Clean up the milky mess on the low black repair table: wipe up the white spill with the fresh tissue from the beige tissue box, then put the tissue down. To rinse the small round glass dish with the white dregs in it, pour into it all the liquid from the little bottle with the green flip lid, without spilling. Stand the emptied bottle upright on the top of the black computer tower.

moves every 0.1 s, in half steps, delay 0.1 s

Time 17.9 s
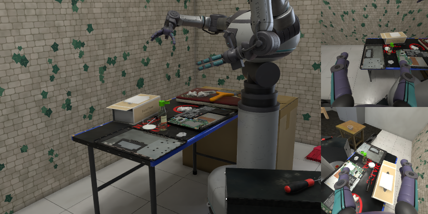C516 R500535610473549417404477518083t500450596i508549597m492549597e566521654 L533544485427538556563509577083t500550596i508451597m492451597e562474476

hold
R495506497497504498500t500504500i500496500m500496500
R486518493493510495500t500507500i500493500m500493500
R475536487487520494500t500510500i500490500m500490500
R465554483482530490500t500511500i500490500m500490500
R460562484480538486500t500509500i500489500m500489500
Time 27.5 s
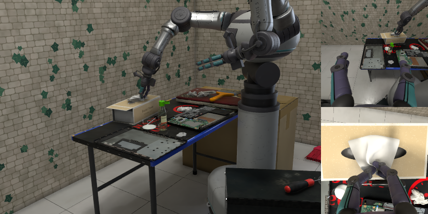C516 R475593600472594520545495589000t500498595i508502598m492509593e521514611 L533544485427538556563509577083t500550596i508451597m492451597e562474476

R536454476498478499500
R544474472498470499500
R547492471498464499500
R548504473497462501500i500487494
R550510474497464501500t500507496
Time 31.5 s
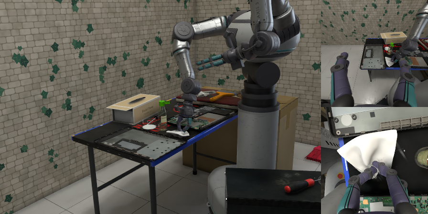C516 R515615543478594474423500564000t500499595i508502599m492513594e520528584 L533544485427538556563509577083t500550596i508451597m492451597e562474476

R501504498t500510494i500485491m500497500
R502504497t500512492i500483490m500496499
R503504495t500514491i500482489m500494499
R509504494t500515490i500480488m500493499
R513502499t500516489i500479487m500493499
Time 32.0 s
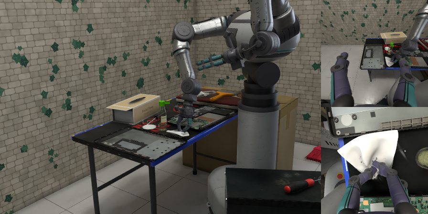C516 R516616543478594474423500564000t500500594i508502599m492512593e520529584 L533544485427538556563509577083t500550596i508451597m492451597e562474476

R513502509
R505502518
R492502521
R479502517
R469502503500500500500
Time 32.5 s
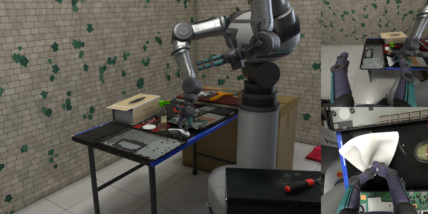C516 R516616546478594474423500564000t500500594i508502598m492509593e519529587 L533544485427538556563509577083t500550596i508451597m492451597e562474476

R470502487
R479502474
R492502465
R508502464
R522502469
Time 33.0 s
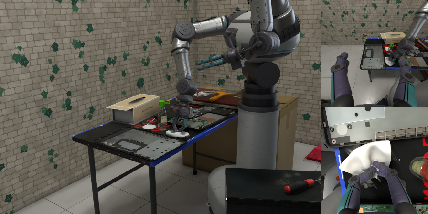C516 R511616541478594474423500564000t500500594i508502599m492509593e520527581 L533544485427538556563509577083t500550596i508451597m492451597e562474476

R531502480
R537502492
R539502507
R532502520
R524502529
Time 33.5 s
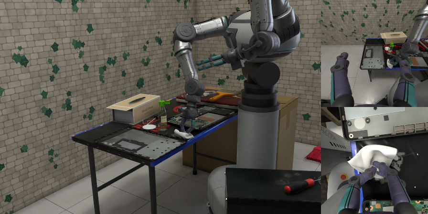C516 R519616538478594474423500564000t500500594i508502599m492509594e521529580 L533544485427538556563509577083t500550596i508451597m492451597e562474476

R514502536
R500502539
R485502536
R472502529
R466502520
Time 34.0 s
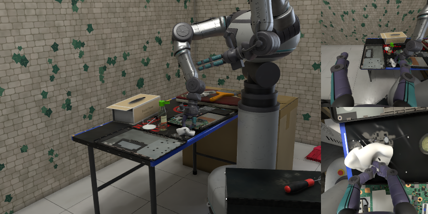C516 R520616547478594473423500564000t500500594i508502599m492509593e519529587 L533544485427538556563509577083t500550596i508451597m492451597e562474476

R461502507
R453502497
R447502482i500482488
R498502499501500498500i500484489
R498502499t500521488
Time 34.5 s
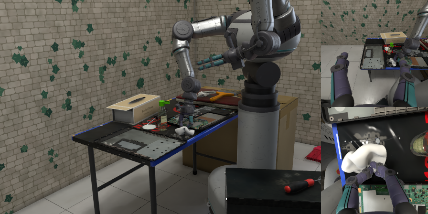C516 R516615549479594474423501563000t500496595i508499598m492506593e519528588 L533544485426538556563509577083t500550596i508451597m492451597e562474476

hold
hold
R502500501
Rm500497499
hold
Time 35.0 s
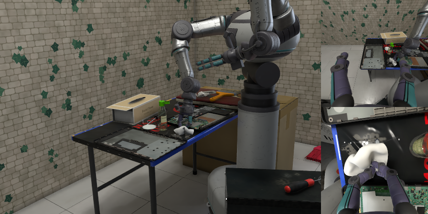C516 R517615548481595474422502563000t500499595i508501598m492507593e519527588 L533544485427538556563509577083t500550596i508451597m492451597e562474476

hold
hold
hold
hold
hold
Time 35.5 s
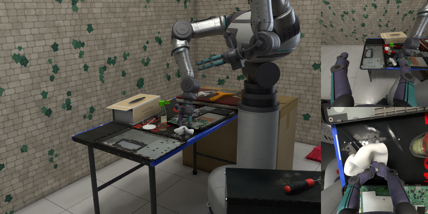C516 R517616548481595474422502563000t500499595i508501598m492507593e519527588 L533544485427538556563509577083t500550596i508451597m492451597e562474476

hold
hold
hold
hold
hold
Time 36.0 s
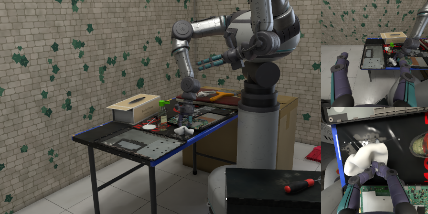C516 R517616548481595474422502563000t500499595i508501598m492507593e519527588 L533544485427538556563509577083t500550596i508451597m492451597e562474476

hold
hold
hold
hold
hold
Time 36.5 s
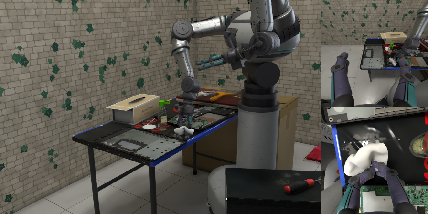C516 R517616548481595474422502563000t500499595i508501598m492507593e519527588 L533544485427538556563509577083t500550596i508451597m492451597e562474476

hold
hold
hold
hold
hold
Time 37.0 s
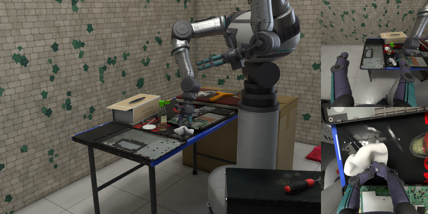C516 R517616548481595474422502563000t500499595i508501598m492507593e519527588 L533544485427538556563509577083t500550596i508451597m492451597e562474476

hold
hold
hold
hold
hold
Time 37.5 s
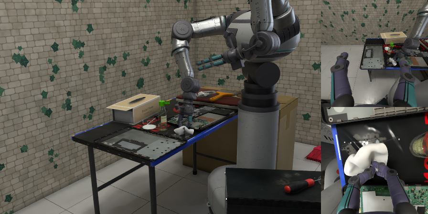C516 R517616548481595474422502563000t500499595i508501598m492507593e519527588 L533544485427538556563509577083t500550596i508451597m492451597e562474476

hold
hold
hold
hold
hold
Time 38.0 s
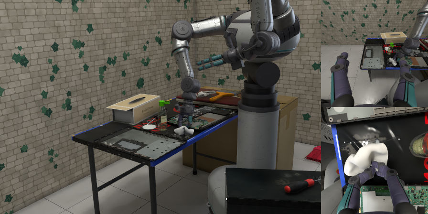C516 R517616548481595474422502563000t500499595i508501598m492507593e519527588 L533544485427538556563509577083t500550596i508451597m492451597e562474476

hold
hold
hold
hold
hold
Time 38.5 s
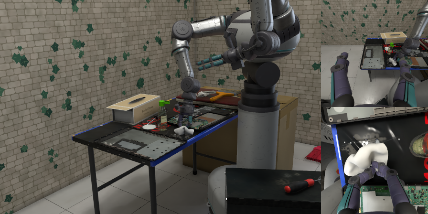C516 R517616548481595474422502563000t500499595i508501598m492507593e519527588 L533544485427538556563509577083t500550596i508451597m492451597e562474476

hold
hold
hold
hold
hold
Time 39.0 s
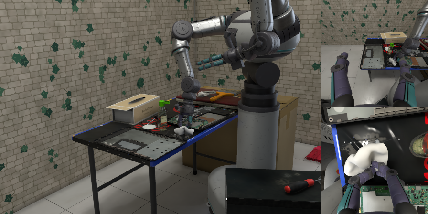C516 R517616548481595474422502563000t500499595i508501598m492507593e519527588 L533544485427538556563509577083t500550596i508451597m492451597e562474476

hold
hold
hold
R494500501499500502500
R487500501498502503500
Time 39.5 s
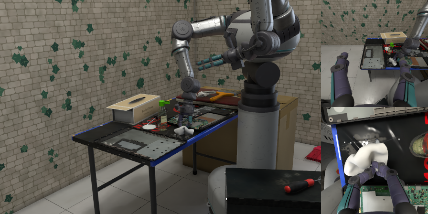C516 R517616548481595474422502563000t500499595i508501598m492507593e519527588 L533544485427538556563509577083t500550596i508451597m492451597e562474476

R478500497499502504500
R472500491
R473500479
R479500471
R492500465
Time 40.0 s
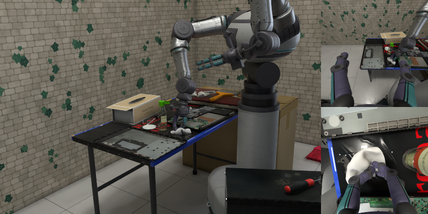C516 R511615545479594473423501564000t500499595i508501598m492507593e519527585 L533544485427538556563509577083t500550596i508451597m492451597e562474476

R505500465t500513493i500485492m500502501
R517500468t500508496i500489495m500506502
R525500474m500505502
R533500484t500509495i500488494m500502501
R538502495t500511494i500486493m500498500
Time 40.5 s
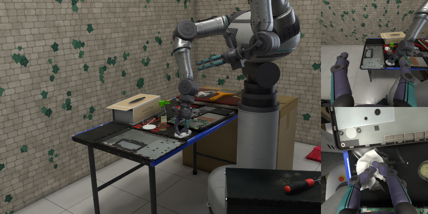C516 R514615537478594474423500564000t500499596i508501598m492513595e521527577 L533544485427538556563509577083t500550596i508451597m492451597e562474476

R537502506t500513492i500484491m500496499
R534502518t500514490i500483490m500494498
R524502529t500516489i500481489m500494498
R512500535t500518487i500480488m500494498
R497500537m500496499
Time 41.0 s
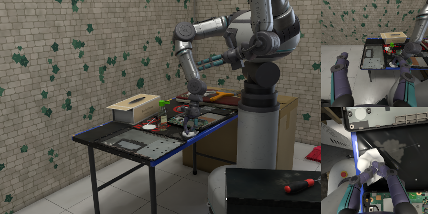C516 R522615541478594473423500564000t500499595i508501598m492507593e520529581 L533544485427538556563509577083t500550596i508451597m492451597e562474476

R485502536
R475500526
R467500516
R464500499
R469500486t500512492i500484491m500503501
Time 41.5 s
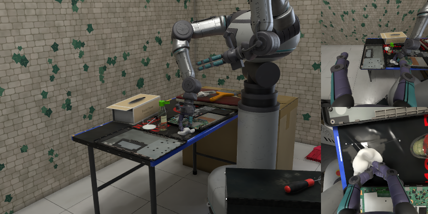C516 R516615548479594473423501564000t500500595i508502598m492506593e519527587 L533544485427538556563509577083t500550596i508451597m492451597e562474476

R479500474t500510494i500486493m500504502
R493500468t500507496i500488494m500506502
R508500471
R520500478t500508495i500487493m500503501
R527502492t500509495i500486493m500501500
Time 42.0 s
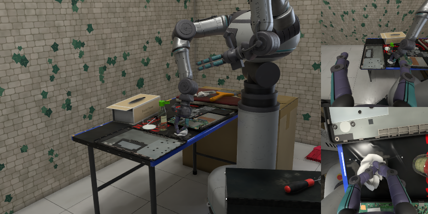C516 R513615541478594473423500564000t500500595i508502599m492511595e520526580 L533544485427538556563509577083t500550596i508451597m492451597e562474476

R527502504t500511493i500484491m500497499
R519502515t500513492i500483490m500495499
R505500521t500515490i500481489m500494498
R493500517t500516489i500480488
R488496511t500513492i500482490m500499500
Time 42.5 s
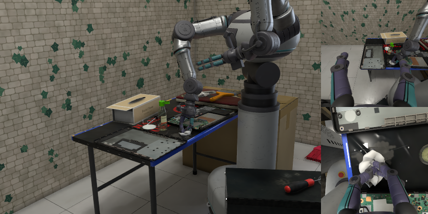C516 R517615543479594473423500564000t500500595i508503599m492508593e520527582 L533544485427538556563509577083t500550596i508451597m492451597e562474476

R492484509t500507496i500487494m500505502
R499470512
R509458526
R516456543
R521466558
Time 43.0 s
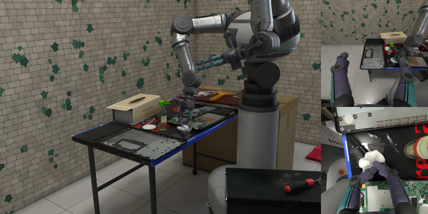C516 R517608548479594473423500564000t500500595i508503599m492511595e519522586 L533544485427538556563509577083t500550596i508451597m492451597e562474476

R522478564
R517488553
R513494538
R506496519
hold
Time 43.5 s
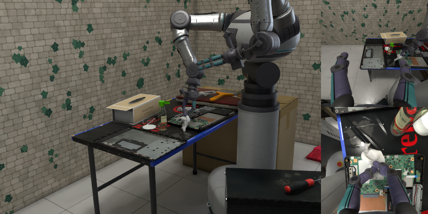C516 R522604561479594473423501564000t500500595i508503599m492512595e518517600 L533544485427538556563509577083t500550596i508451597m492451597e562474476

R500500500
hold
hold
hold
hold
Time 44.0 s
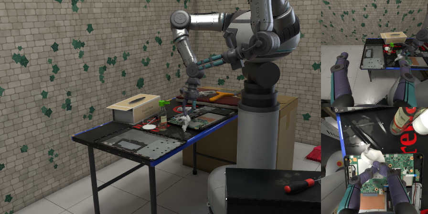C516 R522604562479594473423500564000t500500595i508503599m492512595e518517601 L533544485427538556563509577083t500550596i508451597m492451597e562474476

hold
hold
hold
hold
hold
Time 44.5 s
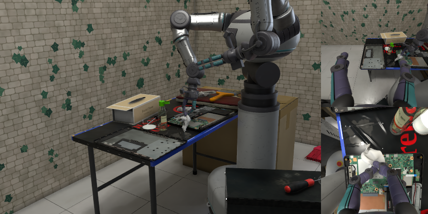C516 R522604562479594473423500564000t500500595i508503599m492512595e518517601 L533544485427538556563509577083t500550596i508451597m492451597e562474476

hold
hold
hold
hold
hold
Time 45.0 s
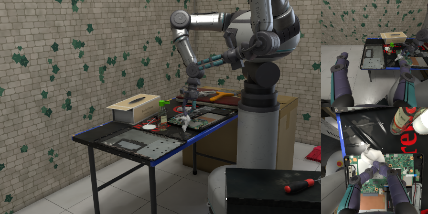C516 R522604562479594473423500564000t500500595i508503599m492512595e518517601 L533544485427538556563509577083t500550596i508451597m492451597e562474476

hold
hold
hold
hold
hold
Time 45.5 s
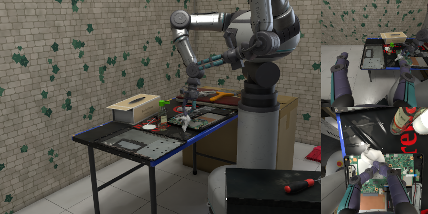C516 R522604562479594473423500564000t500500595i508503599m492512595e518517601 L533544485427538556563509577083t500550596i508451597m492451597e562474476

hold
hold
hold
hold
hold
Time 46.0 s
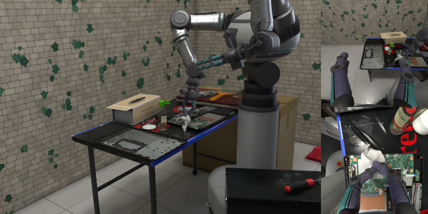C516 R522604562479594473423500564000t500500595i508503599m492512595e518517601 L533544485427538556563509577083t500550596i508451597m492451597e562474476

hold
hold
hold
hold
hold
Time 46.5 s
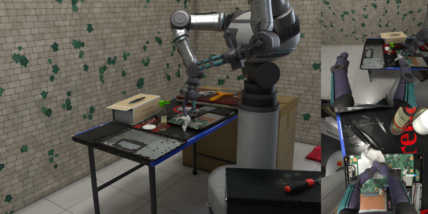C516 R522604562479594473423500564000t500500595i508503599m492512595e518517601 L533544485427538556563509577083t500550596i508451597m492451597e562474476

hold
hold
hold
hold
hold
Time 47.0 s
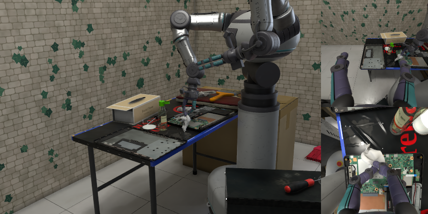C516 R522604562479594473423500564000t500500595i508503599m492512595e518517601 L533544485427538556563509577083t500550596i508451597m492451597e562474476

hold
hold
hold
hold
hold
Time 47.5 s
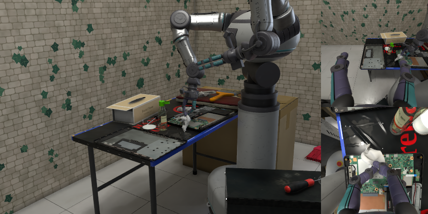C516 R522604562479594473423500564000t500500595i508503599m492512595e518517601 L533544485427538556563509577083t500550596i508451597m492451597e562474476

hold
hold
hold
hold
hold
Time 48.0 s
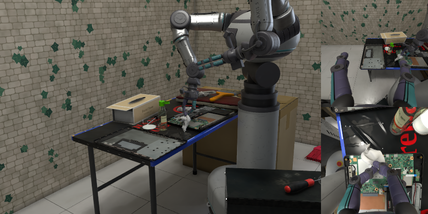C516 R522604562479594473423500564000t500500595i508503599m492512595e518517601 L533544485427538556563509577083t500550596i508451597m492451597e562474476

hold
hold
hold
hold
hold
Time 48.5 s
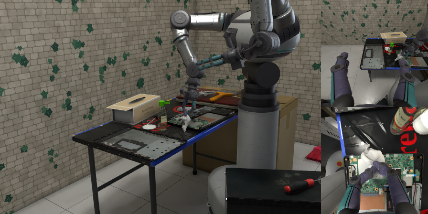C516 R522604562479594473423500564000t500500595i508503599m492512595e518517601 L533544485427538556563509577083t500550596i508451597m492451597e562474476

hold
hold
hold
hold
hold
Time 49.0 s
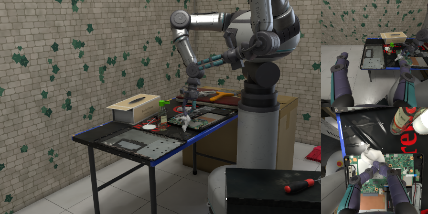C516 R522604562479594473423500564000t500500595i508503599m492512595e518517601 L533544485427538556563509577083t500550596i508451597m492451597e562474476

hold
hold
hold
hold
hold
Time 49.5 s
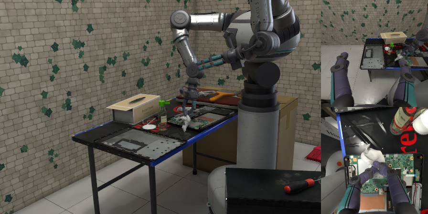C516 R522604562479594473423500564000t500500595i508503599m492512595e518517601 L533544485427538556563509577083t500550596i508451597m492451597e562474476

hold
hold
hold
hold
hold
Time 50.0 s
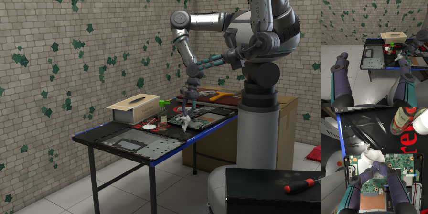C516 R522604562479594473423500564000t500500595i508503599m492512595e518517601 L533544485427538556563509577083t500550596i508451597m492451597e562474476

hold
hold
hold
hold
hold
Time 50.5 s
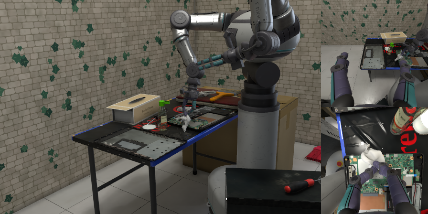C516 R522604562479594473423500564000t500500595i508503599m492512595e518517601 L533544485427538556563509577083t500550596i508451597m492451597e562474476

hold
hold
hold
R499490509500508500500
R496478517500516500500
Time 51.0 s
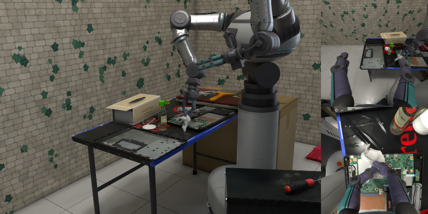C516 R522604562478594474423500564000t500500595i508503599m492512595e518517601 L533544485427538556563509577083t500550596i508451597m492451597e562474476

R492466529500528500500
R490458539499536502500
R489460548500540500500
R486470551500542500500
R485482553500542500500
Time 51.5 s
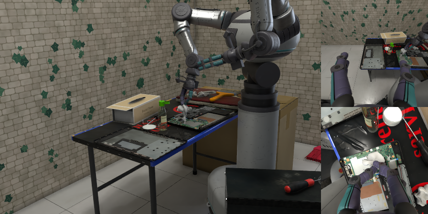C516 R519594572471594481446501584000t500500595i508503599m492512595e521510610 L533544485427538556563509577083t500550596i508451597m492451597e562474476

R483492556500542500500
R482498558500542500500
R482502558500542500500
R481506560502542501500
R482510558502542501500
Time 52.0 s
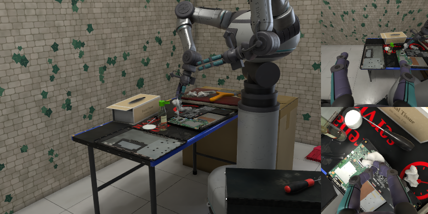C516 R514593588466594494483501599000t500499595i508503599m492512595e526508623 L533544485427538556563509577083t500550596i508451597m492451597e562474476

R482518553500540500500
R486530549500538500500
R488544538500532500500
R492554526500524500500
R495558514500518500500
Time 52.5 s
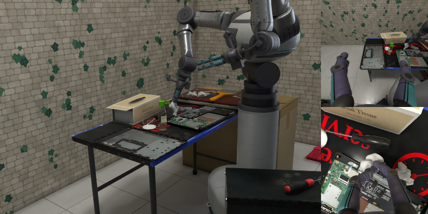C516 R510602601466594506518500598000t500499595i508503599m492512595e529514629 L533544485427538556563509577083t500550596i508451597m492451597e562474476

R498558506500512500500
R501544503500508500500
R501528503
R500514500500502500500
hold
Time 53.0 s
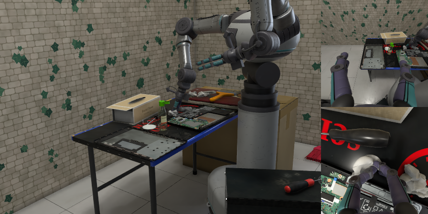C516 R510613602467594509526500596000t500499595i508503599m492512595e527525627 L533544485427538556563509577083t500550596i508451597m492451597e562474476

R500500500
hold
hold
Rt500506496i500488494m500501500 L488514504502506501500t500497500i500503500m500503500
Rt500496500i500499497m500505501 L474534509503512502500t500494500i500506500m500506500
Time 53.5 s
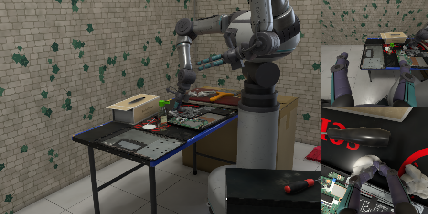C516 R510614602467594509527500596000t500499595i508503599m492512595e527526627 L532544485427538557564509576083t500550596i508451597m492451597e562474476

Rt500483501i500514498m500510501 L459556518507518505500t500491500i500509500m500509500
Rt500476501i500521498m500511501 L449574528512522508500t500489500i500510500m500510500
Rt500477501i500521498m500509501 L448582540515516510500t500490500i500511500m500511500
R500496500t500487500i500513499 L453582550518506513500t500492500i500511500m500511500
R503486499t500495500 L462578561518496513500t500494500i500505500m500505500
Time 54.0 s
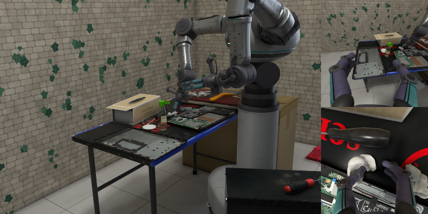C516 R510614602467594509527500596034t500477596i508521597m492523596e527526627 L520562493434527570574507567061t500537596i508464597m492464597e551492466

R506472499 L471576573516488511500t500495500i500504500m500504500
R509452497 L482570582514482507500t500495500i500504500m500504500
R514436497 L490564588510478502500i500508499m500508499
R519426496e522448528 L495558594506478499500t500504500i500501500m500501500
R522424493 L499552597502480497500t500501500i500501500m500501500
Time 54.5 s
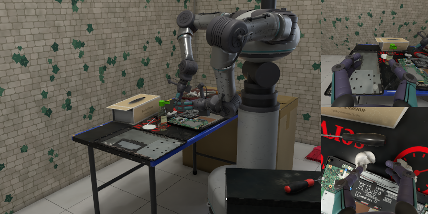C516 R512602602467594509526500596039t500474596i508524597m492524597e529518630 L514581514423513562563502577046t500530596i508473597m492473597e541521467

R518440495 L498550598499482494500t500499500i500501500m500501500
R514460497 L495548599496482495500t500483497i500512498m500512498
R508480498 L493548595497478493500t500499500i500499500m500499500
R503492499 L491548586498476492500t500501500i500497500m500497500
L492540565499480494500
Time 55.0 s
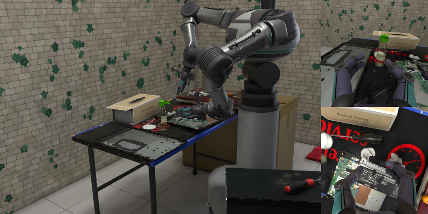C516 R516590601467594509526500596039t500474596i508524597m492524597e534508634 L513595540413518546547501588036t500525596i508477596m492477596e536543485

R500500500 L493526541499486494500
L496514519499492497500
hold
hold
hold
